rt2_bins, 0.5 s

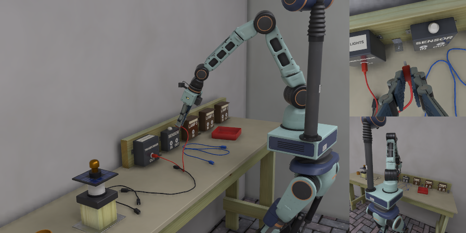R 530 224 185, 43 7 -90, 18 -98 1, 13. Base. Camera -610 1681 704, 61 -75 -26, -78 -62 -3

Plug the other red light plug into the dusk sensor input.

0 147 103 53 128 129 112 255 128 128 128
